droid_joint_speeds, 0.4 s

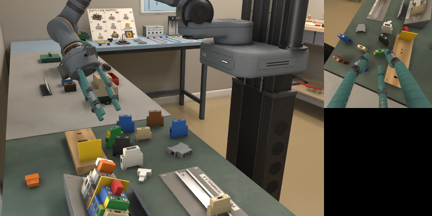R joints 2 10 57 87 12 79 -27, 551 85 95, -27 59 -76, 56 74 37, 56. Torso joints 765. Base. Camera 756 975 437, -37 -86 -35, -92 40 1

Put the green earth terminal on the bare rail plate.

[-0.01, -0.01, 0.15, -0.12, 0.06, 0.09, 0.13, 0.56, 0.000, 0.000, 0.000, 0.000]
